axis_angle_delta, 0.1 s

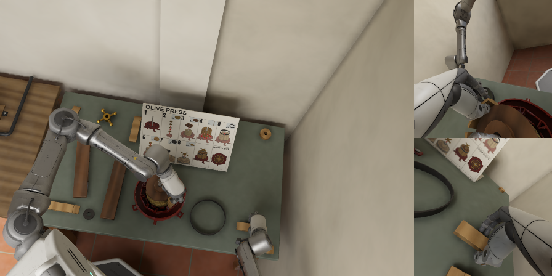R 665 -374 18, 3 -6 -100, 89 45 0, 48, tips 13 19 134, 25 83 136, 7 83 136, -11 44 71. L 522 -32 198, 1 -1 -100, 19 98 -1, 5, tips 17 -38 134, 26 -60 136, 7 -60 136, -12 -47 60. Base. Camera 110 -270 1769, 41 16 -90, 56 -82 11

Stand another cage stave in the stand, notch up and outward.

right position: 0.0 0.0 0.0; gripper: 4.6; thumb: 0.0 0.1 0.0; index: 0.0 -0.2 0.0; middle: 0.0 -0.3 -0.1; ring: 0.0 0.0 0.0
left position: 0.0 0.0 0.0; rotation: 0.90 -0.41 0.14 0.1; gripper: 0.0; thumb: -0.2 -1.3 -0.4; index: -0.2 0.6 -0.2; middle: 0.0 0.6 -0.3; ring: 0.0 0.0 0.0
